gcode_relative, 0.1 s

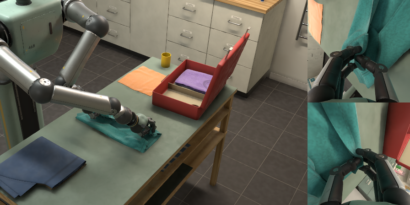R 653 149 32, 12 70 -71, 4 71 70, 0, tips 0 -4 142, 23 2 144, 0 14 148, -23 1 144. L 392 84 51, -1 61 -79, 30 -75 -58, 0, tips 0 3 143, 23 -2 144, 0 -14 149, -23 0 143. Base. Camera 1437 -1035 1190, -44 69 -58, 82 57 5

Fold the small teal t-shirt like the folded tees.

T1 G91 G1 X0.0 Y0.0 Z0.0 A0.0 B0.0 C0.0 S0.0
T2 G91 G1 X-0.6 Y-0.9 Z-0.1
